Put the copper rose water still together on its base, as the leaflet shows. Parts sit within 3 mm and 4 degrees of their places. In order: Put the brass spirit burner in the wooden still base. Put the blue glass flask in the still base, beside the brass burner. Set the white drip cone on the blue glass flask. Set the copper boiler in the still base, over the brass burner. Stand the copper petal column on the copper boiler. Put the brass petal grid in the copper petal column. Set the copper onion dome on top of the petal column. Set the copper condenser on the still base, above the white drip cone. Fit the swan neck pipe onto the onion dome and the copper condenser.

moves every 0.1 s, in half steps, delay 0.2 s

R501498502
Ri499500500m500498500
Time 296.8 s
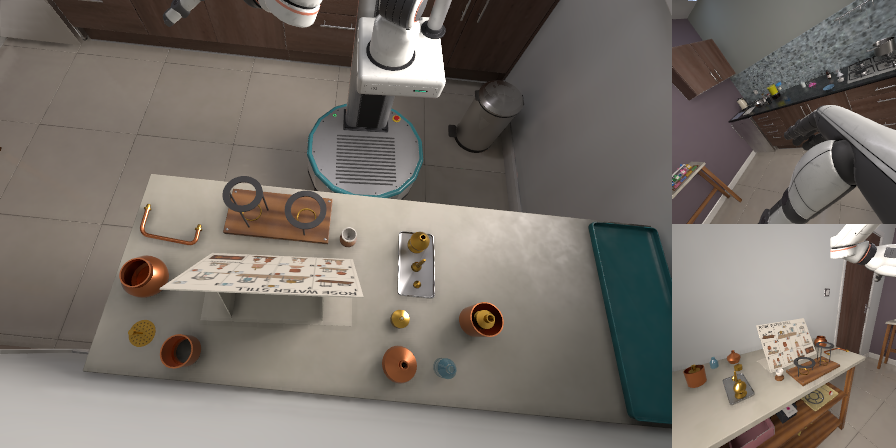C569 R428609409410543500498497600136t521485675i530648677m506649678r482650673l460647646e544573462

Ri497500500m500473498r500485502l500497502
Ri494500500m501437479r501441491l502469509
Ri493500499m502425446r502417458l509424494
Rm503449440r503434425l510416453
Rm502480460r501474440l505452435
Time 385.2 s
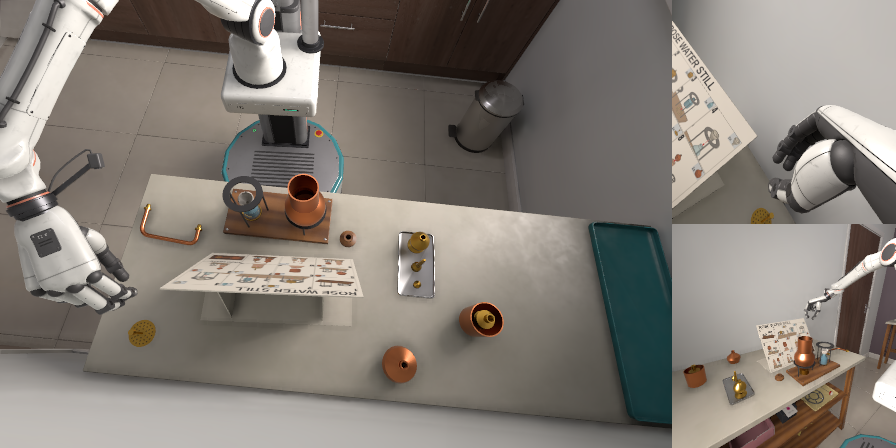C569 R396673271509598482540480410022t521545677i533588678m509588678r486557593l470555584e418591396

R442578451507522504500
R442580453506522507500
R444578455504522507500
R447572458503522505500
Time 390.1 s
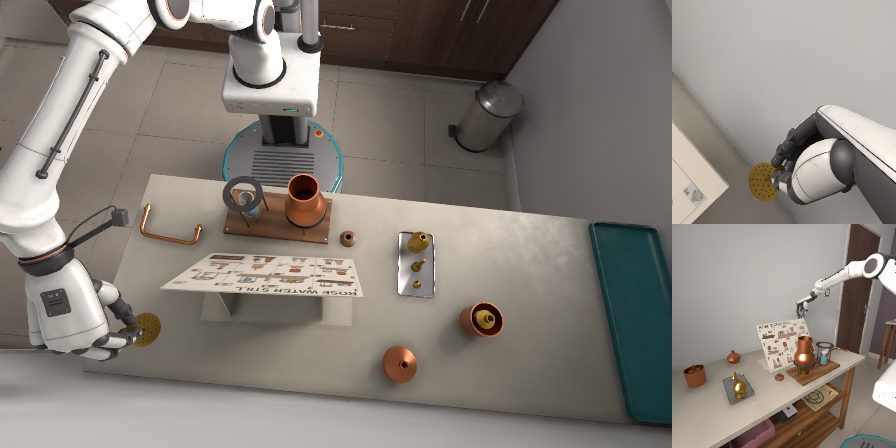C569 R410666254502600491526491404002t522556676i533580678m509577678r486560580l469560572e428594389

R569434542500488500500
R572450560502486499500
R571464572504486499500
R569480579504486499500
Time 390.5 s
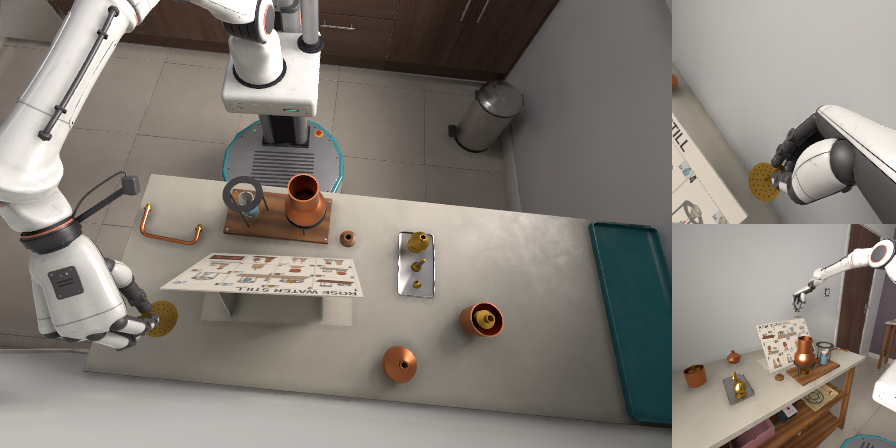C569 R425651261502599490535490407002t522556676i533580678m509577678r486560580l469560572e434584398

R568490583501486498500
R566498586501488498500
R566500586502488499500
R564502586502486499500t500511496i499492497m500495497r500501499
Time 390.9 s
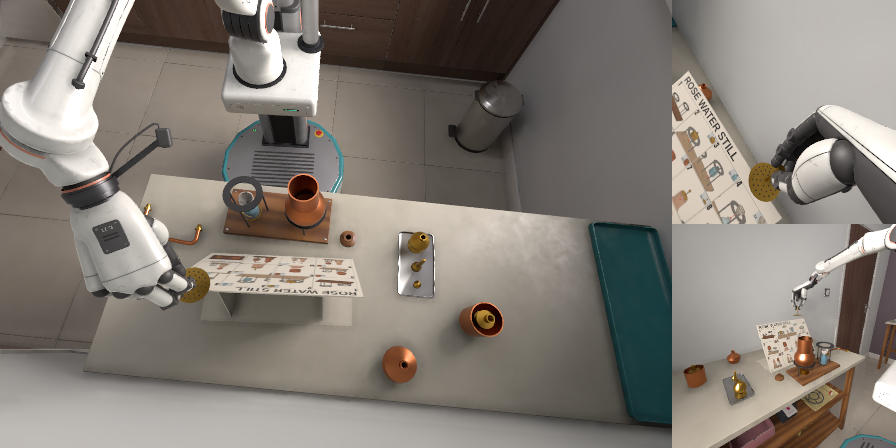C569 R441647278503600491544490411002t522556676i533580678m509577678r486560580l469560572e440573414

R564504586504486499500
R564504586504486499500
R566504586501486498500
R564504586501486498500
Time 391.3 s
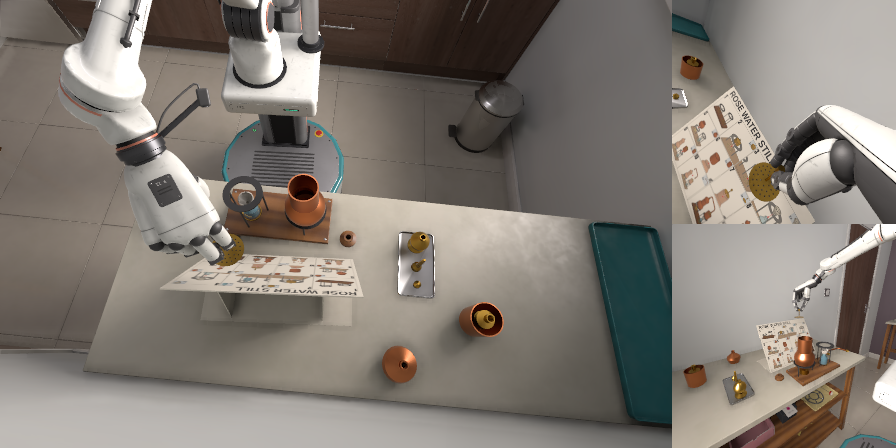C569 R455648296503600491552491415001t521555676i534579677m509577677r486561579l469560572e445567430

R563506589502486499500
R562506587502486499500
R562508585504486499500
R562514585504486499500
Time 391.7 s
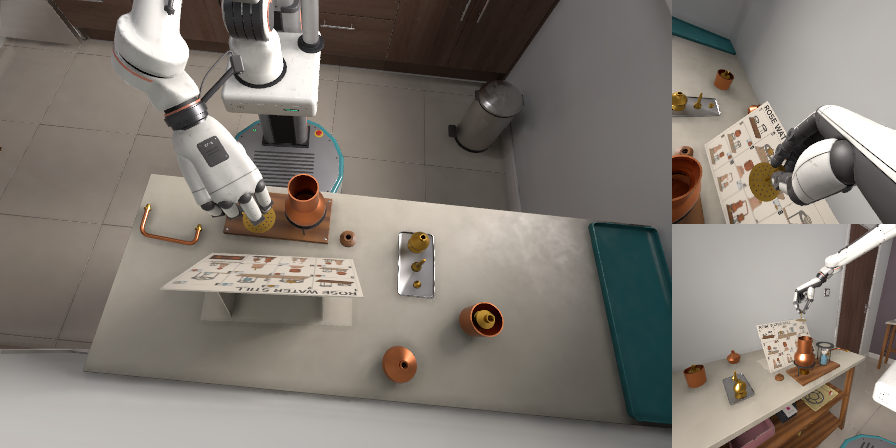C569 R471649317504600491562490422001t521555676i534579677m509577677r486561579l469560572e448564446

R561520583501486498500
R553536573501488498500
R540552558502490499500
R523554531
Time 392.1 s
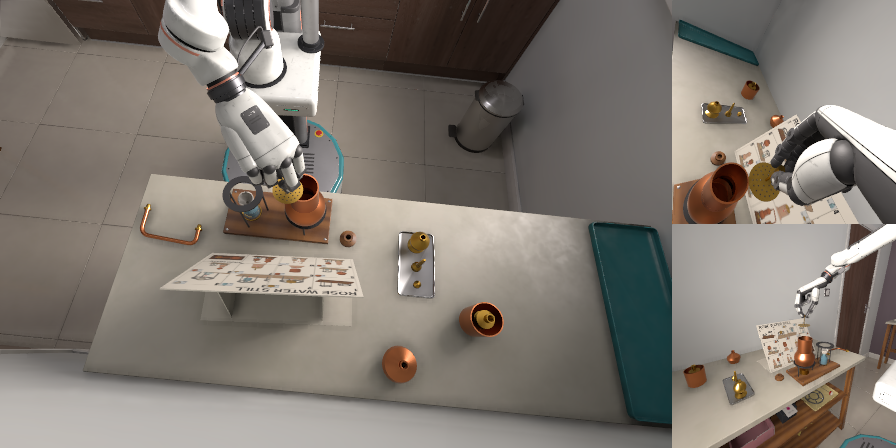C569 R484654335505600492569490428001t521555676i534579677m509577677r486561579l469560572e448564459

R507542511501498498500
R498522501
hold
R498498501
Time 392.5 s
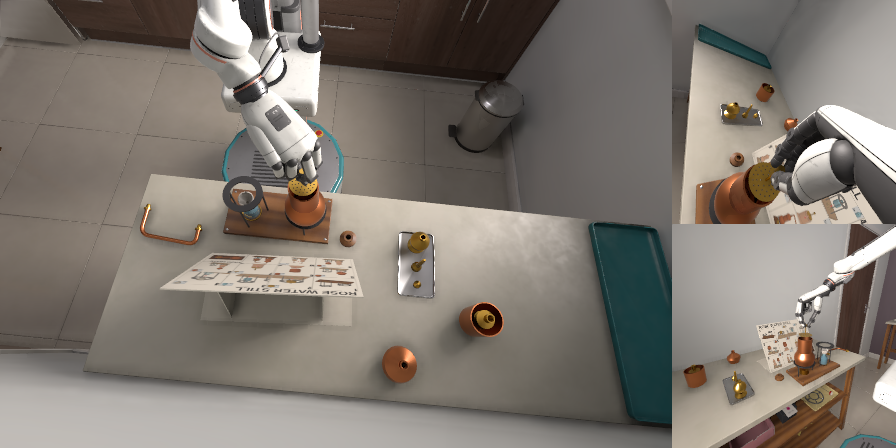C569 R488663339506600493571491430001t521555676i534579677m509577677r486561579l469560572e448564458

hold
hold
hold
R498500501
R496500501
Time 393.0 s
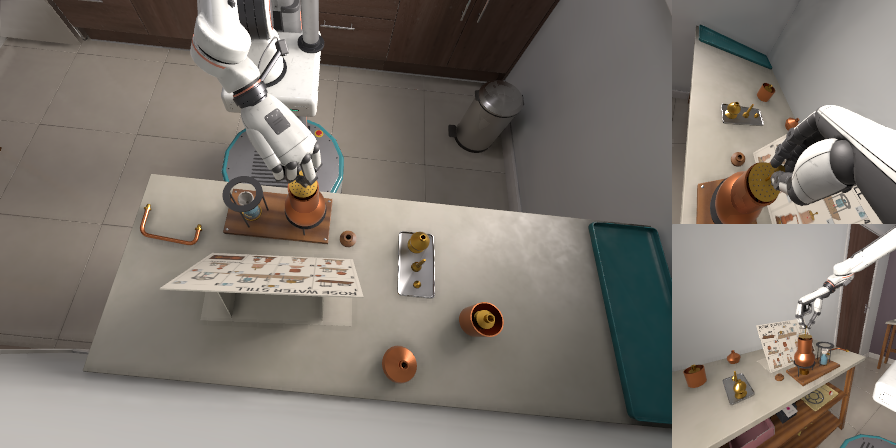C569 R488663339506600493571491430001t521555676i534579677m509577677r486561579l469560572e448564458

hold
R498498501
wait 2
R498500501
R499506498502500499500t501511497m500496498
R499510498
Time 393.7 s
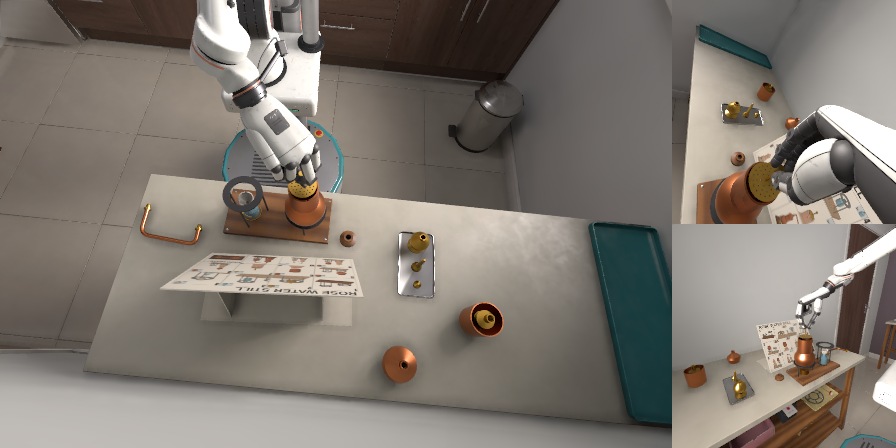C569 R487664338506600493571491430001t521555676i534579677m509577677r486561579l469560572e448564458

R500510500
R500508500
R500508500
R498508501
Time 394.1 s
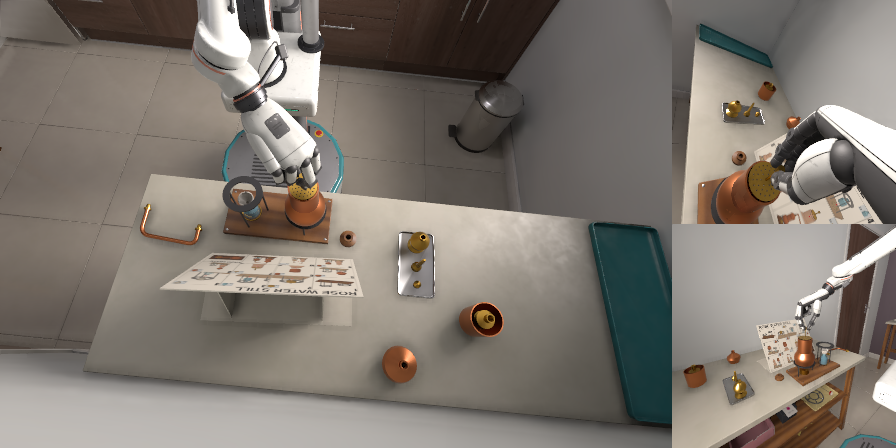C569 R487666338506600494571491430002t521555676i534579677m509577678r486561579l469560572e448564456

R499510502
R499510502
R499510502
R498510501
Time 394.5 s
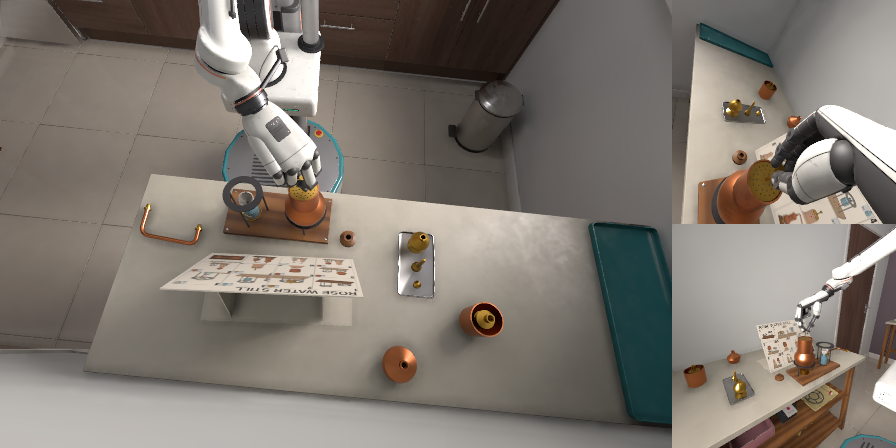C569 R488668338506600494571491430002t521555676i534579677m509577677r486561579l469560572e448564455

R498510501
R498508501
R498508501
R498508501
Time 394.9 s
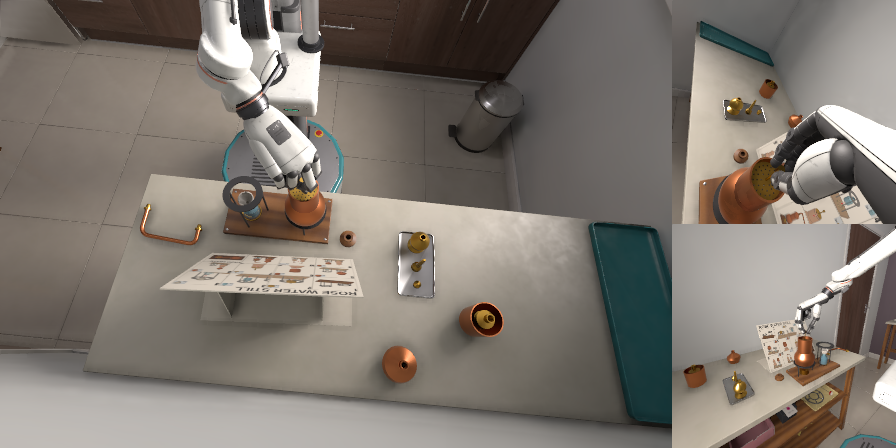C569 R487671338506600494571491430002t521555676i534579677m509577677r486561579l469560572e448564454

R499510502i498492497
R499510502
R501510502
R500508500
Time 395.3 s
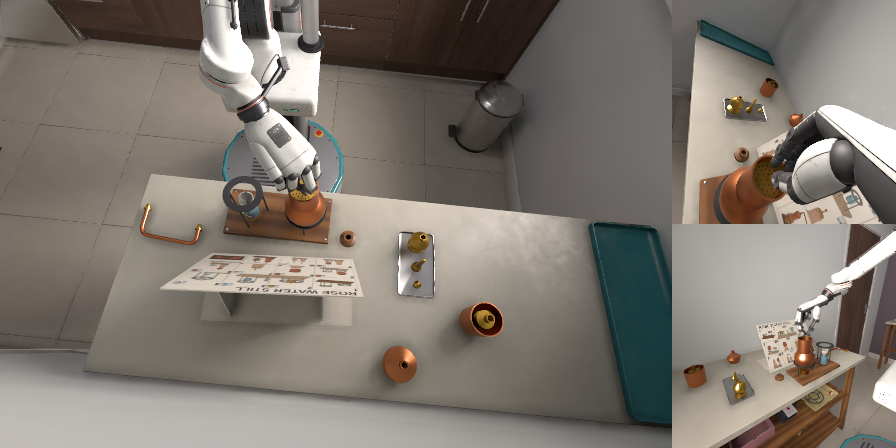C569 R487673338506600494571491430002t521555676i534579677m509577677r486561579l469560572e448564452

R498510501
R498510501
R499510502499500498500
R499508502
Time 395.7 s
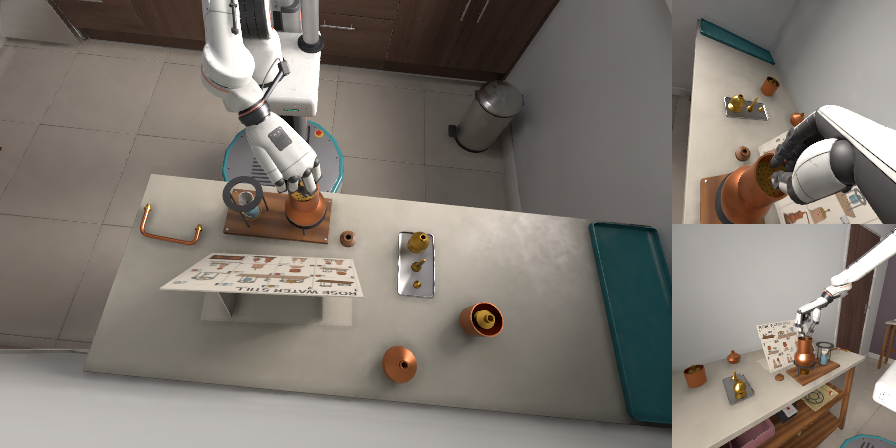C569 R487676338506600494571491430002t521555676i534579677m509577677r486561579l469560572e448564451

R498508501
R498508501
R499510502
R499510502
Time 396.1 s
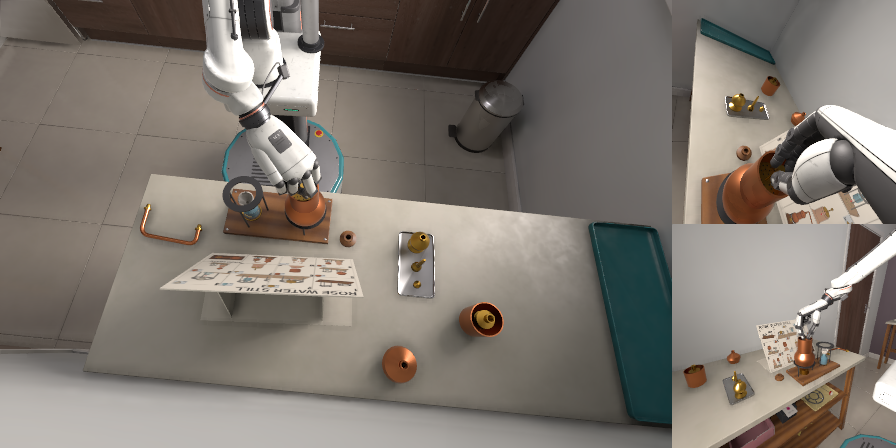C569 R487678338507600494571491430002t521555676i534579677m509577677r486561579l469560572e448564450

R500510500
R500506500
hold
Rt502511497
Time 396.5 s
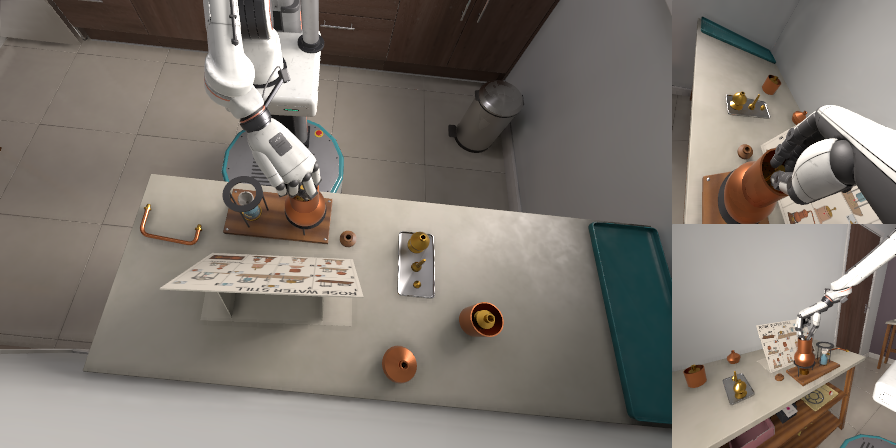C569 R488680338507600494571491430002t521555676i534579677m509577677r486561579l469560572e448564448

hold
hold
hold
hold
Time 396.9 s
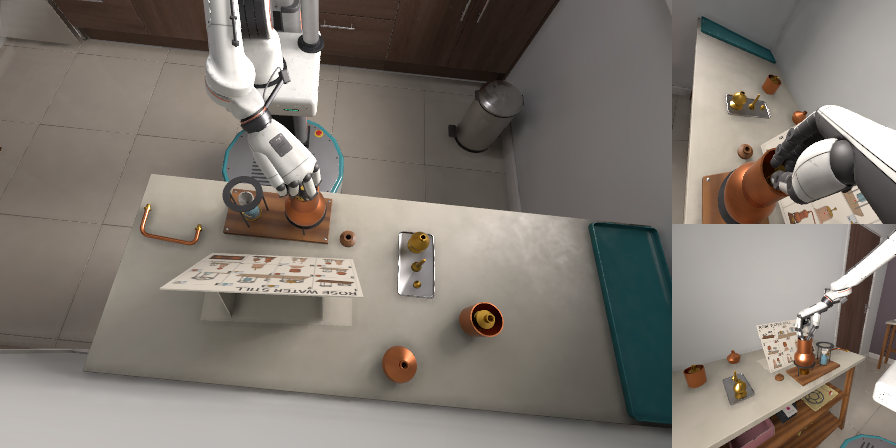C569 R488680338507600494571491430001t522555677i534579677m509577677r486561579l469560572e448564448

hold
Rt501507498i498495498m500497499
R498498501t500502500i500499500m500499500
Rt500499500i500501500m500501500
Rt500499500i500501500m500501500
Rt500498500i500502500m500502500
Rt500498500i500502500m500503500
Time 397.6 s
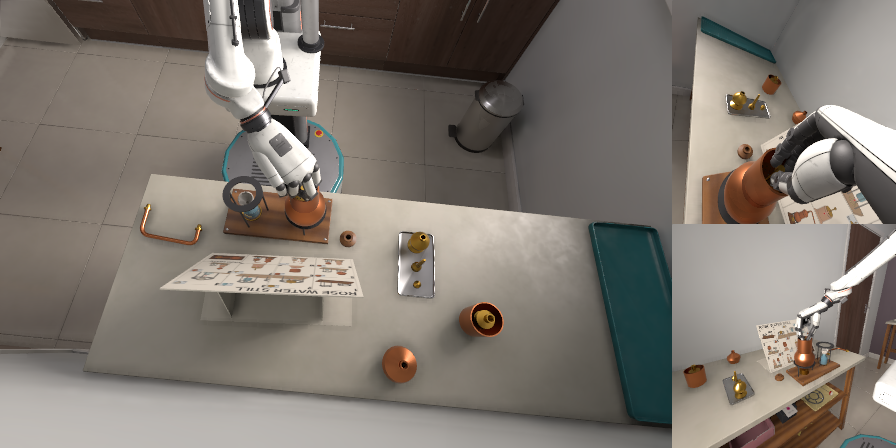C569 R488680338507600494571491430005t521553677i534581678m509579678r486561579l469560572e448564448

Rt500497500i500503500m500504500
Ri500502499
Rt500497500i500501500m500502500r500499502l500499502
Ri500499500
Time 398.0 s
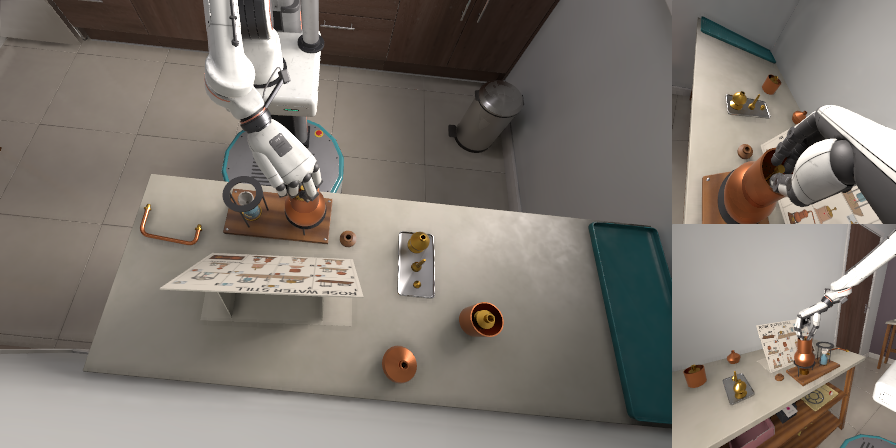C569 R488680338507600494571491430012t521550677i534584677m509583678r486561579l469560572e448564448

Rr500499502l500499502
Rm500501500r500499502l501499502
hold
Rr500500501
Rt500498500m500501500
hold
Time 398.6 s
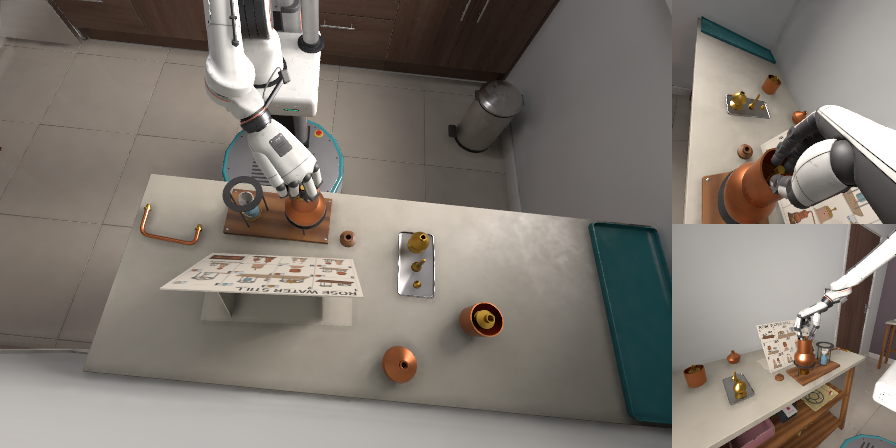C569 R488680338507600494571491430012t521550676i534583677m509583677r486559583l469558575e448564448

R499492502
R499470502t501497500
R498448494499504498500t500494500i500504500m500505500r500499503l500500502
R495438474498514492500t500491500i500510500m500510500l501498506
R494444456495524489500t500487500i500515500m500514500
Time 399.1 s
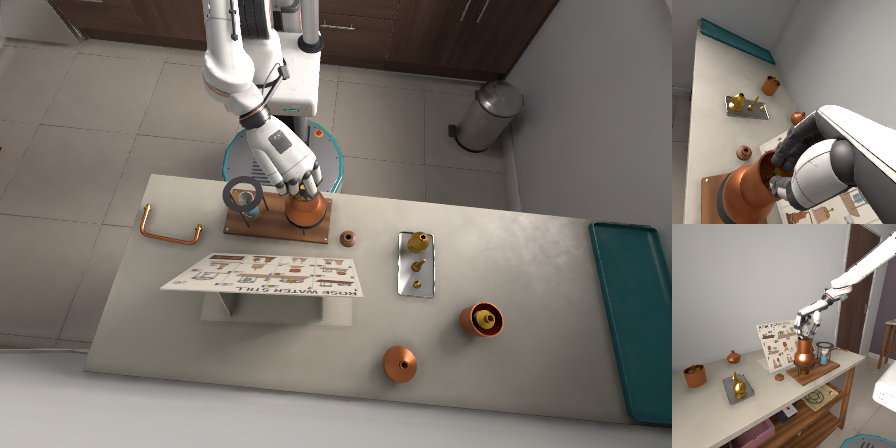C569 R488672337508599493569489428020t522545676i534586677m509587677r486558585l469558577e448564452

R494462446494530485500t500485500i500517500m500516500r500500503l500500504
R493478444494532485500t500483500i500517500m500517500l500500503
R490486440492534486500t500483500i500517500m500517500r500500503
R492486440491534484500t500483500i499517500m500517500r500500503l501500502
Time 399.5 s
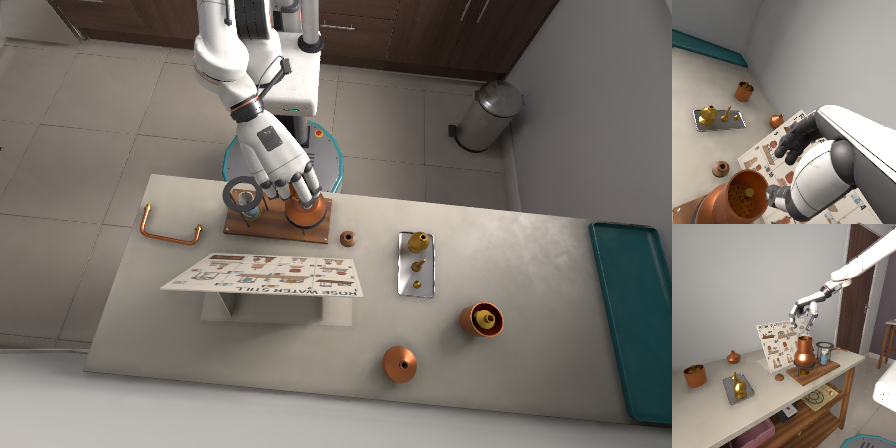C569 R487665326515598487552481417055t521528676i534605677m509605677r486558588l469556582e448564451

R493488442491534484500t500483500i499517500m500517500r500500503l501500502
R492490440494536485500t500487500i500512500m500512500r500500503l501499501
R494490439494536487500
R494490439494536487500r500499502
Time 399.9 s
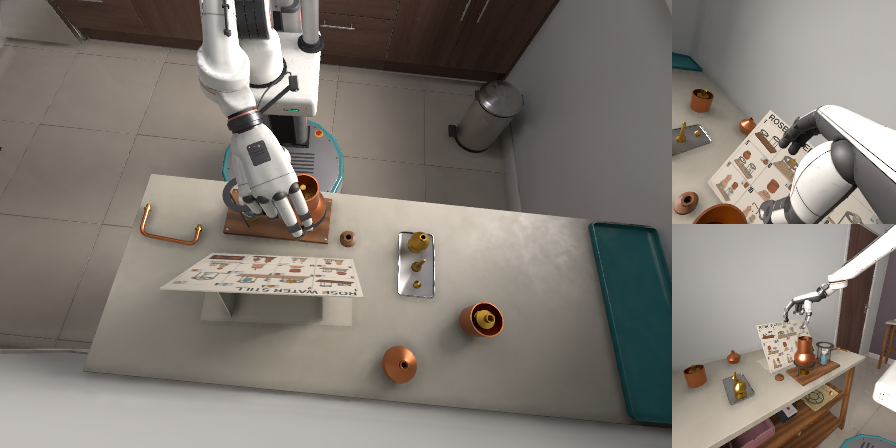C569 R486662312523595478526472407098t521507677i533627678m509627677r486558592l470556585e449564446

R494490439496536486500
R494486438498536486500
R496484437499536488500
R494484438499536488500
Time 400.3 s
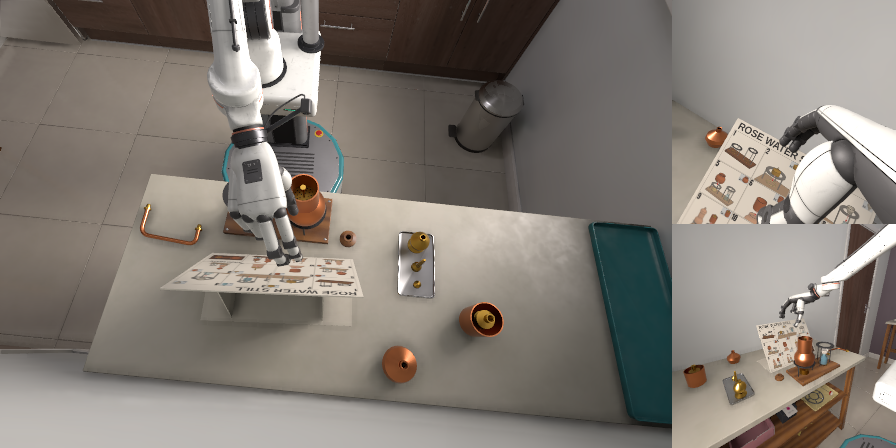C569 R485661298526592470498470405103t521504677i534628678m509628677r486557594l470555584e450565439

R494484438503536487500
R493482436505536486500
R495484435505536486500
R495484435505536488500
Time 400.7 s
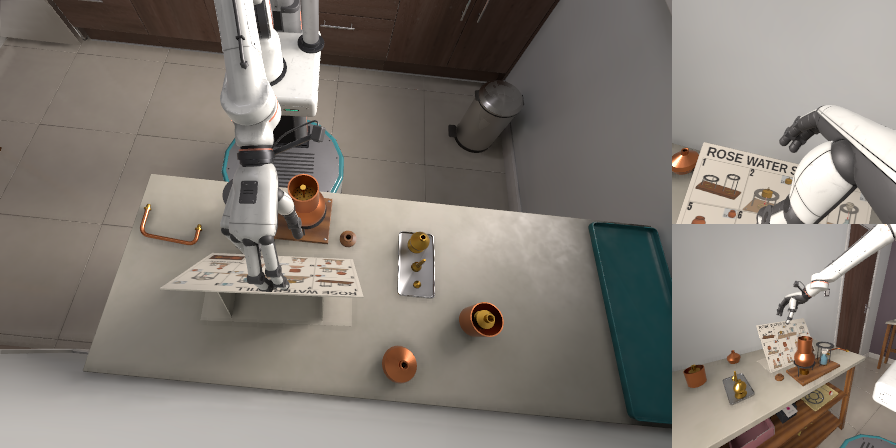C569 R483658281527590464466474410103t521504677i534628678m509628677r486557594l470555584e453567429

R493484436505536486500
R494486438505534486500
R493488436507534486500
R493486436507534486500
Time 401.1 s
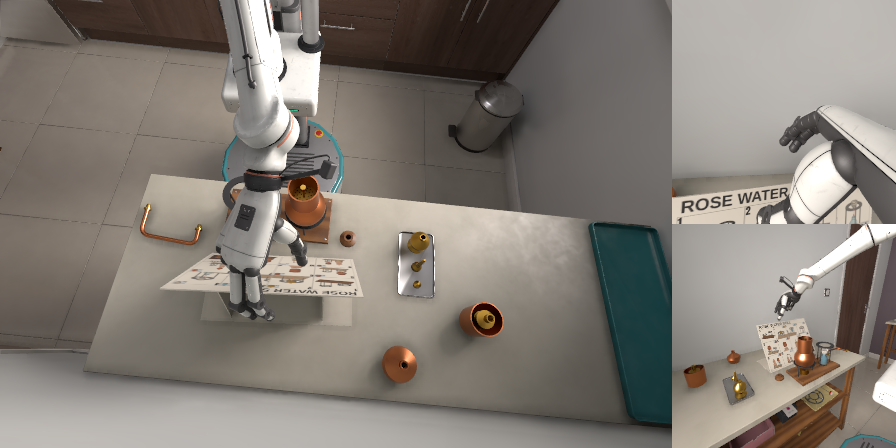C569 R482655267527589462441483421103t521504677i534628678m509628677r486557594l470555584e457572417

R492486438506532484500
R492488440506530484500
R492490448505526486500
R496492462503520489500
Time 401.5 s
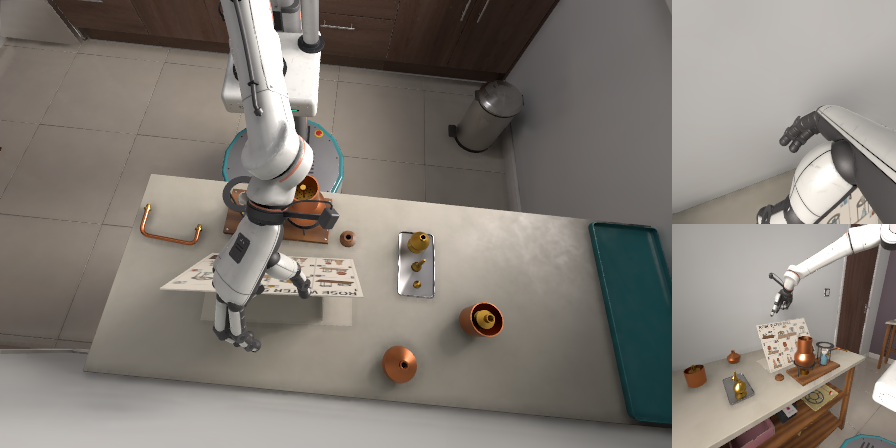C569 R481652254528588461424495435103t521504677i534628678m509628677r486557594l470555584e460580403

R497492482
hold
R497498503498502501500
hold
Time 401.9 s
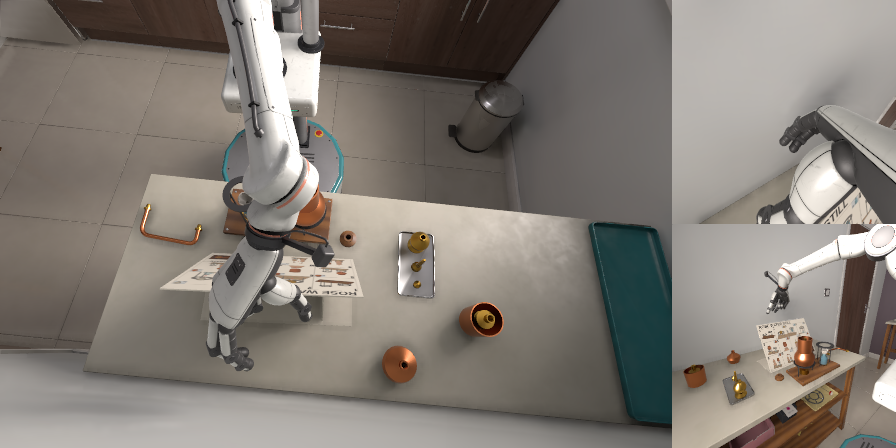C569 R481651249529587460419500442103t521504677i534628678m509628677r486557594l470555584e462585397

hold
B500501500
B498507500
B496518500
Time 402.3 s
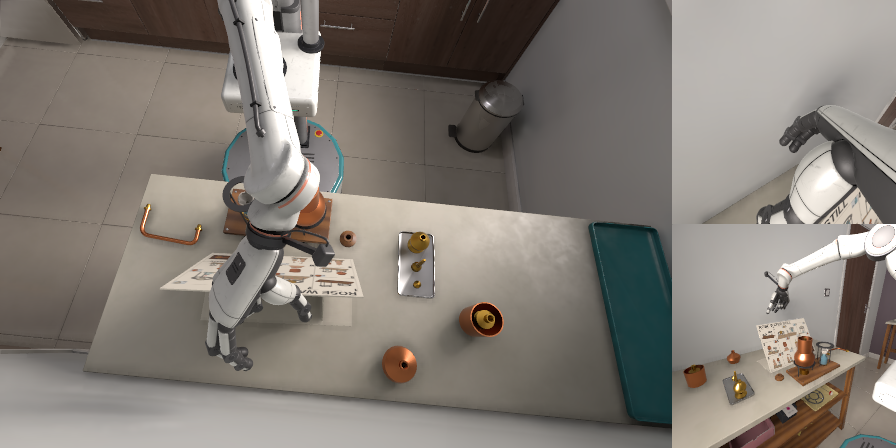C569 R481652249528587459418500442103t521504677i534628678m509628677r486557594l470555584e462585397

B493530500
B491540499
B489548499
B487556499
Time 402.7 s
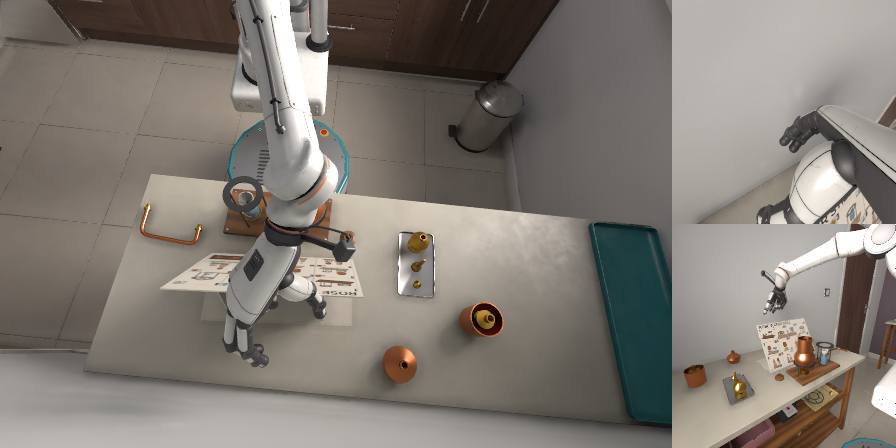C569 R494651252529587459418500442103t521504677i534628678m509628677r486557594l470555584e474585400

B485560500
B485563500
B485563499
B486562499
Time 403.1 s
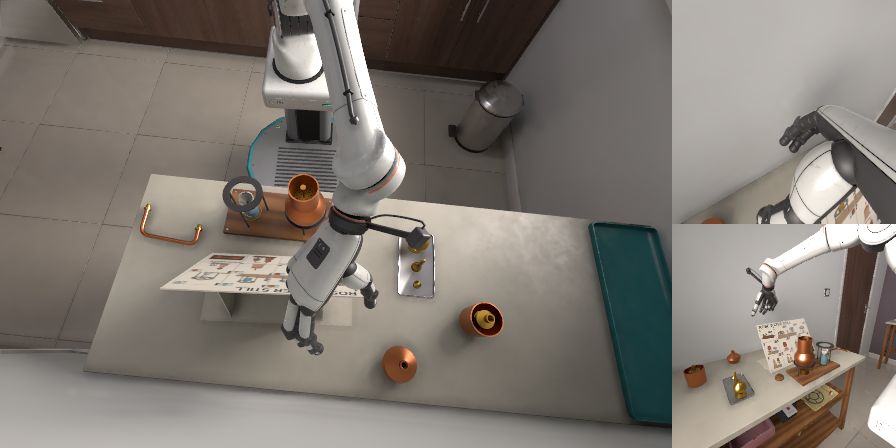C569 R521651258528587459418500443103t521504677i534628678m509628677r486557594l470555584e500585405

R499498502 B486558500
B488552500
B490545499
B492536499
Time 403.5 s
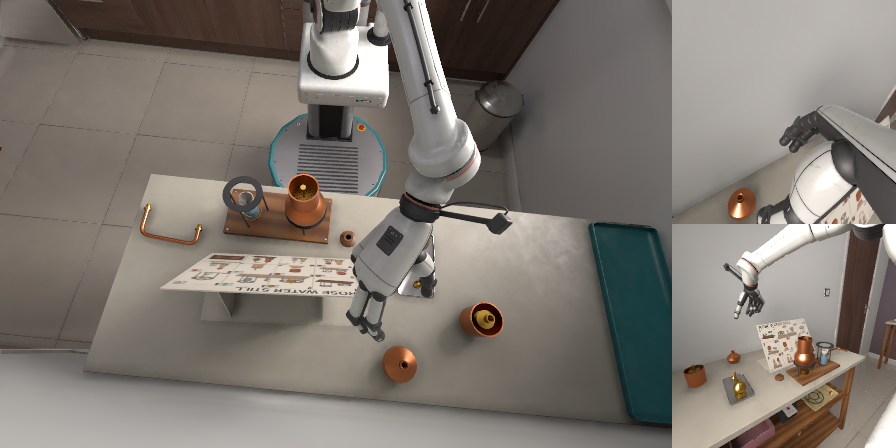C569 R546651263528587459418499443103t521504677i534628678m509628677r486557594l470555584e526585411

B494526500
B496515500
hold
hold
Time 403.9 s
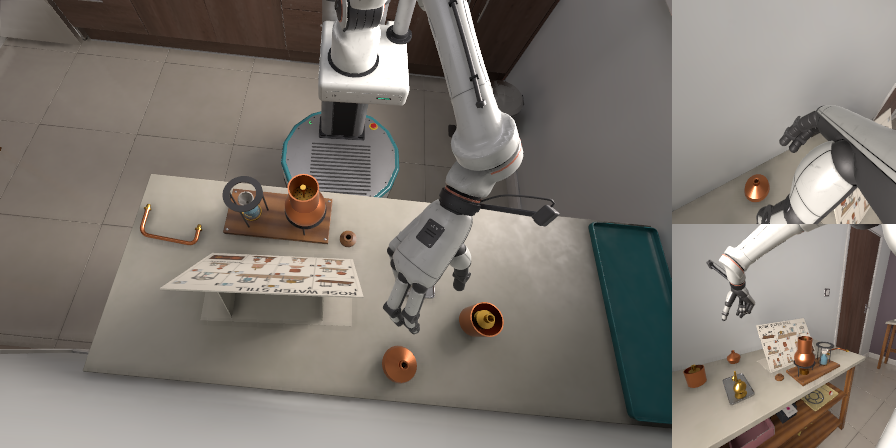C569 R556652265528587459418499443103t521504677i534628678m509628677r486557594l470555584e538585413

hold
hold
hold
hold
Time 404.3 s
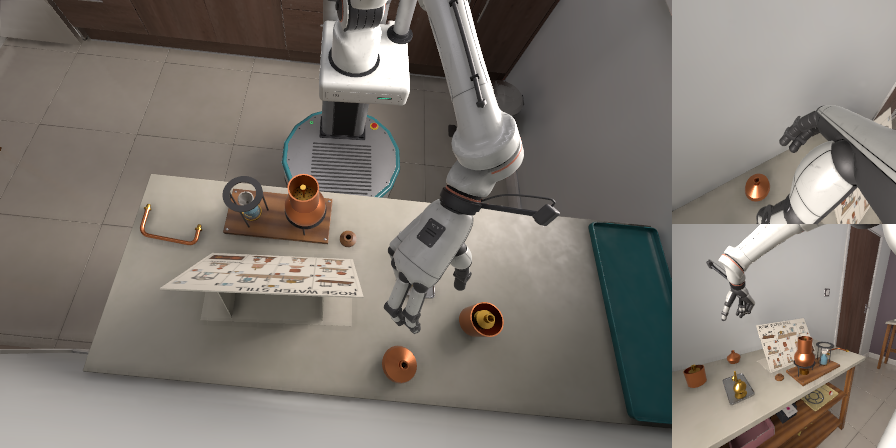C569 R555652264528587459418500443103t521504677i534628678m509628677r486557594l470555584e537585413

hold
R500518492
R501542479502500501500
R501568465
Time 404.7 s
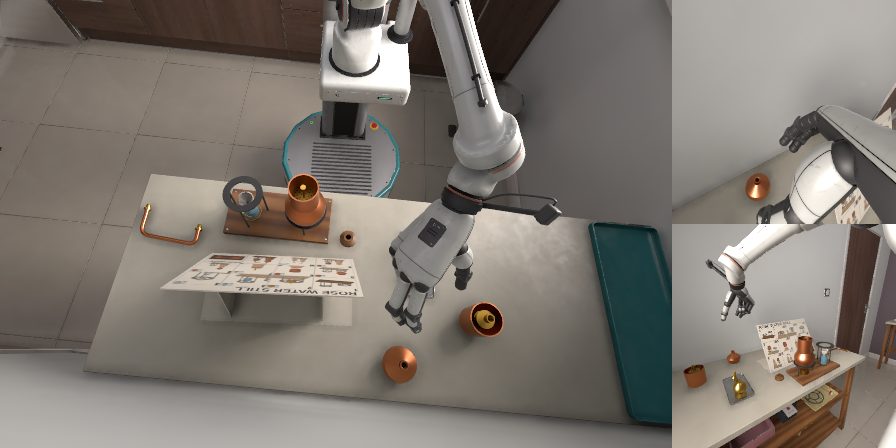C569 R555653264528587459418500443103t521504677i534628678m509628677r486557594l470555584e538585412

R501580456502500501500
R500588454503500503500
R500588454
R500590454
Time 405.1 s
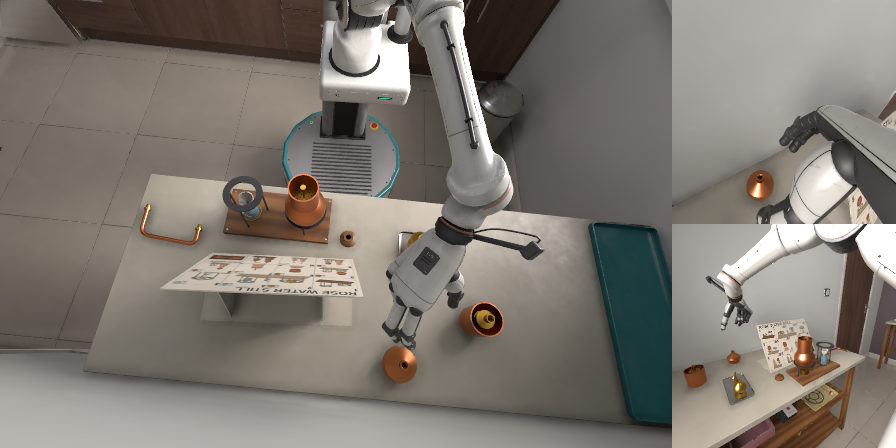C569 R556673253526589463418500443103t521504677i534628678m509628677r486557594l470555584e540597401

R498590455
R494590456
R490590457496500499500
R489590459493500498500
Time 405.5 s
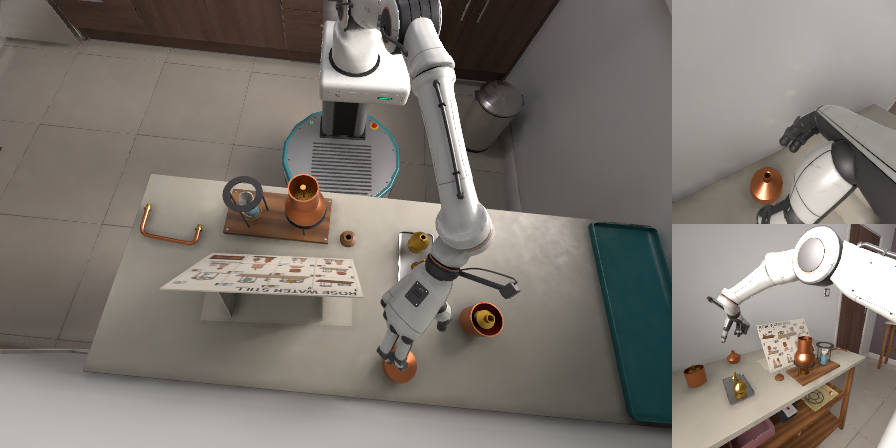C569 R556693243526589463418500443103t521504677i534628678m509628677r486557594l470555584e542614390

R490584463493500496500
R491562474493500496500
R491538484
R495514491
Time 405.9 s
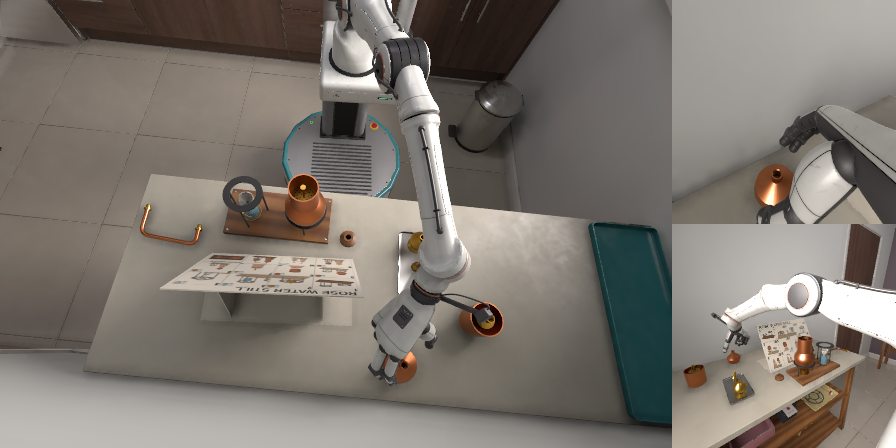C569 R554709236528587460418500442103t521504677i534628678m509628677r486557594l470555584e541631384

R498504499498500499500
hold
hold
hold
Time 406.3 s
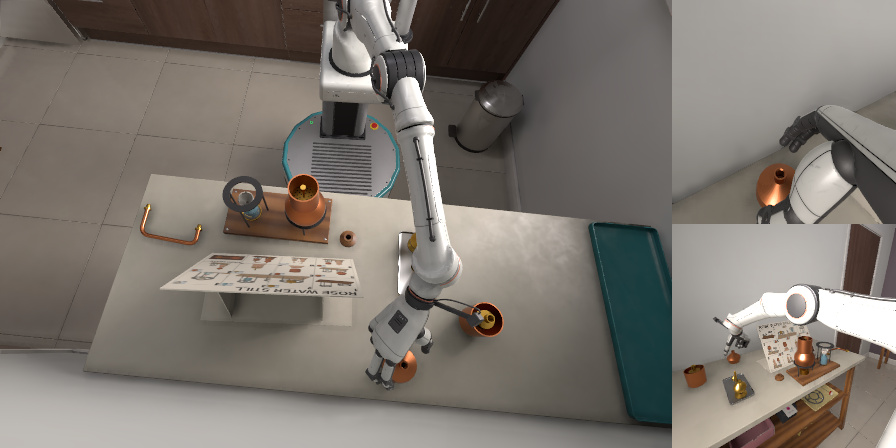C569 R554711235529587459418500442103t521504677i534628678m509628677r486557594l470555584e541633383

hold
R499522502
R499544502
R499560502
R498554501t500503500i500495500m500497500
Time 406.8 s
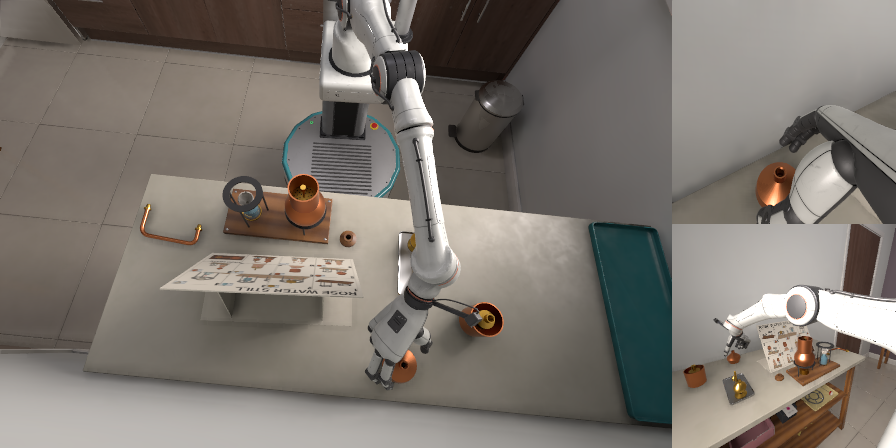C569 R554717235529587459418500442103t521504677i534628678m509628677r486557594l470555584e541636383

R499546502t500506500i500493500m500495500
R499534502i500493500m500495500
R499516502t500505500i500494500m500495500
R499504502t500505500i500499500m500495500
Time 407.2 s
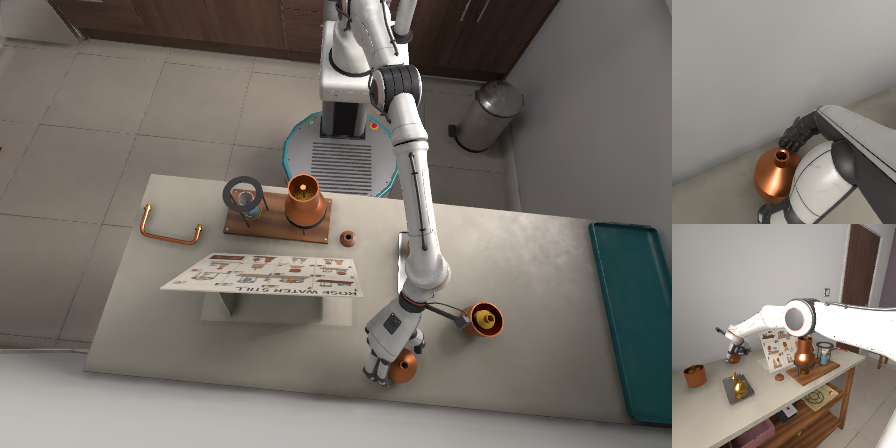C569 R554727235529587459418500442091t521510677i534622678m509623677r486557594l470555584e541644381

Rt500505500m500495500
Rt500499500m500495500
Rt500501500i500498500m500500501
Rt500508500i499495500m500498500r500500498l500501499
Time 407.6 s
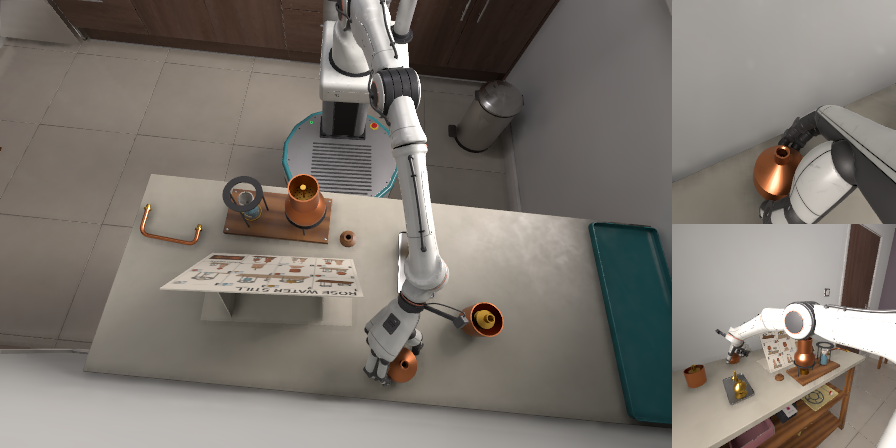C569 R554727235529586459418499442086t521512677i534620678m509619678r486557594l470555584e541644381

Rt501516499i499492500m500495499r500500496l501500496
Rt501520499i499490500m500491498r500500496l501501496
Rr500500496l501501496
Rt501520499i499488500m500490499r500500496l501501496
R497496503r500500496
Rr499501496l500501497
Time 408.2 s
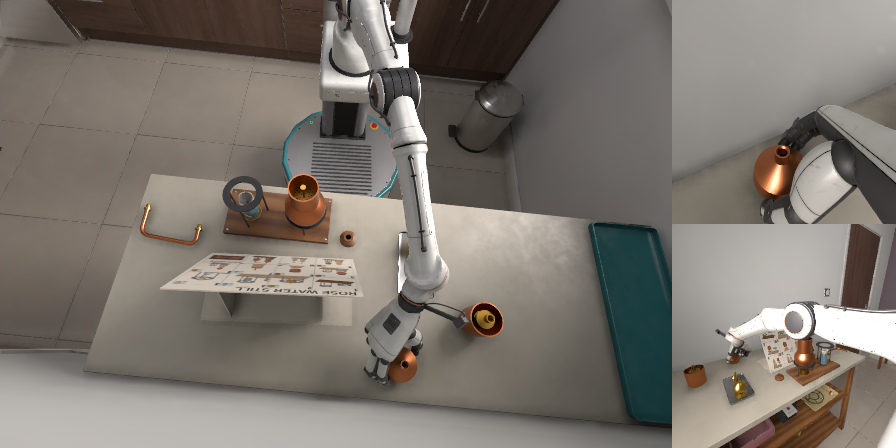C569 R554727235529586459418499442083t521514677i534619678m509618678r486557588l470557579e541644381

Rr499501496l500501497
hold
Rr500501497l500501497
hold
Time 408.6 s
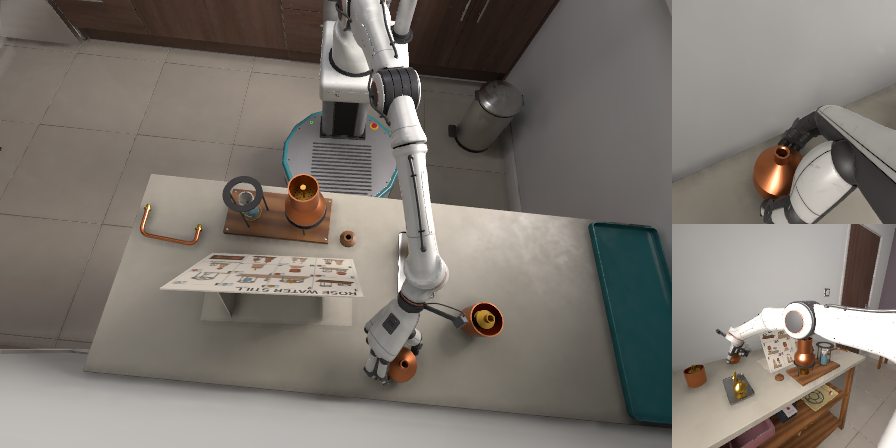C569 R554727235529586459418499442082t521514677i534619678m509617678r486557583l470558575e541644381

R499484504
R499462504r499502499l500501499
R501436510500504500500
R501420525502508501500
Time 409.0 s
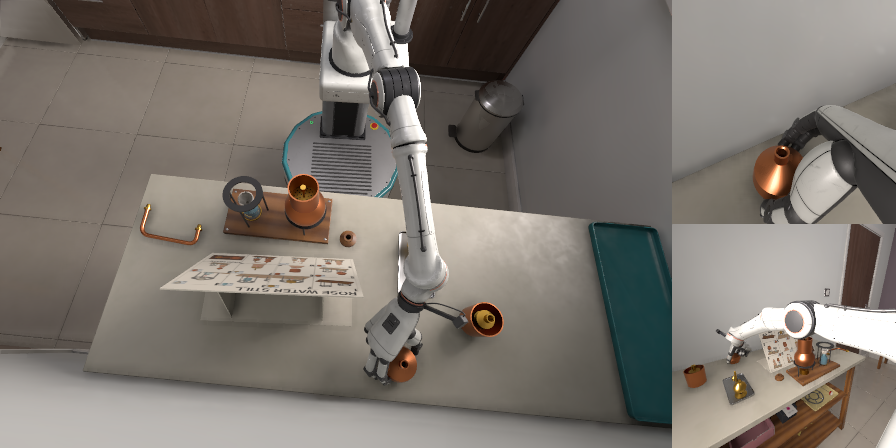C569 R554724235529586459418499442082t521514677i534618678m509617678r486559581l469559573e541641382

R502414547502514501500r500502499
R502416570500522500500
R503426586500526500500
R501434593502526499500
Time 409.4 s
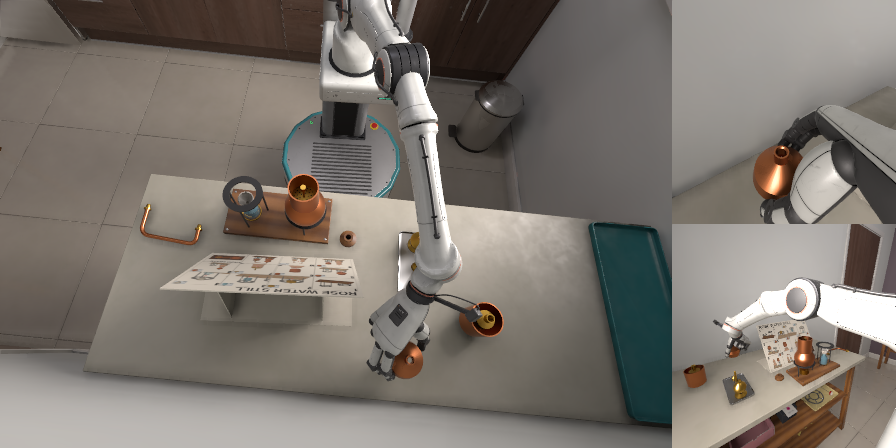C569 R554710242525587457414499449082t521514677i534619678m509617678r486561580l469560572e543621388

R497442594502524501500
R493442597502524501500
R489444596502524501500
R478446595502522499500
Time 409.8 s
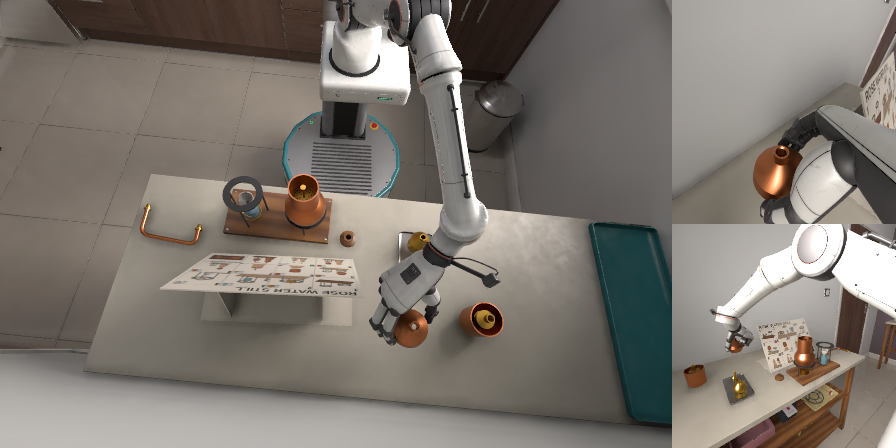C569 R554696261516586452406499466082t521514677i534618678m509617678r486561580l469560572e546600400

R468448594502522499500
R456450589504520501500
R447454585504518501500
R437458579502518499500t503521498
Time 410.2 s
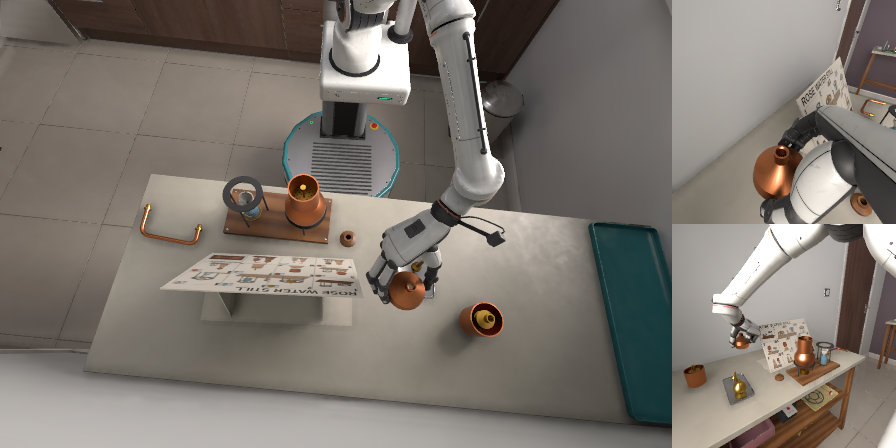C569 R547683283508586449401499484082t521514677i534618678m509617678r486561580l469560572e543586413

R430458577502518499500
R425460574502518499500
R422462573502516499500
R422464571502516501500
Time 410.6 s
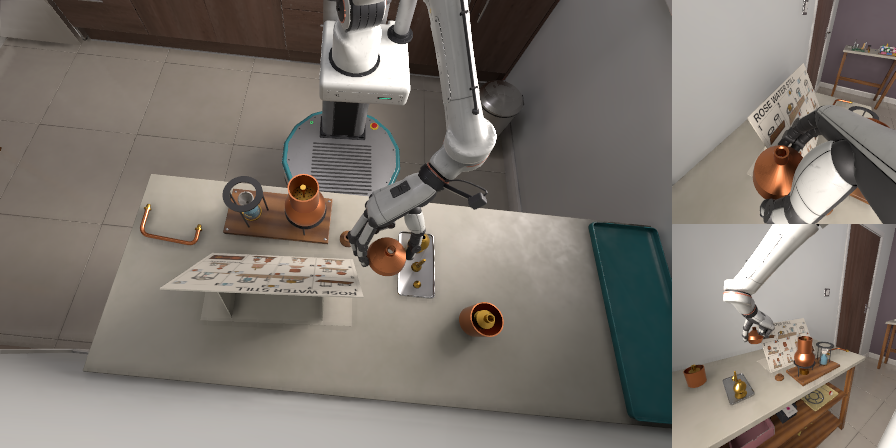C569 R535676298503586449400500495082t522514677i534619678m509617678r486561580l469560572e537576427

R422462571502516501500
R424464571502516501500
R424464571502516501500
R422466571502516499500
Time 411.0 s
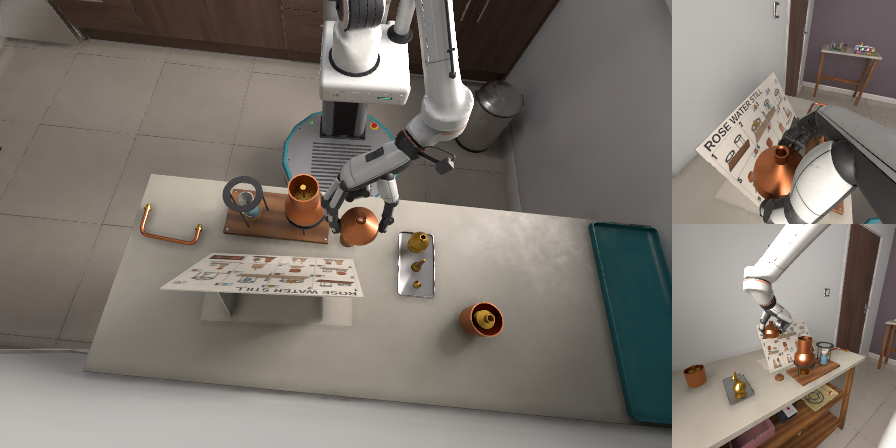C569 R516667315496586449400500508082t522514677i534619678m509617678r486561580l469560572e531569440

R421468574502518499500
R421472574502518501500
R427488568502516501500
R437516557501514502500
